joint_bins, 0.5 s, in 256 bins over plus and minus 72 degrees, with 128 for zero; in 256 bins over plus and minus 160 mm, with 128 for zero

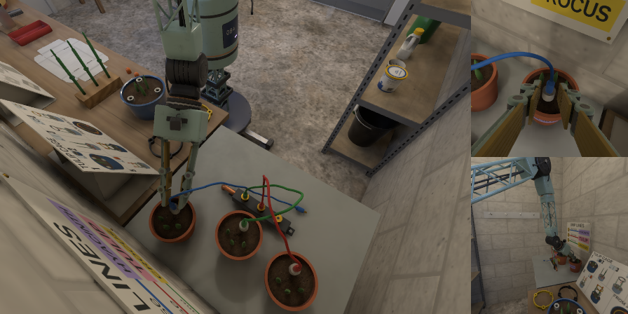R joints 56 52 117 12 -40 -4, 523 -796 151, 33 -71 -63, -90 -43 1, 32. Torso joints 227. Camera 793 -880 734, -31 42 -86, 82 58 -1

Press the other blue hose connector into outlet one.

125 124 130 136 136 140 47 128
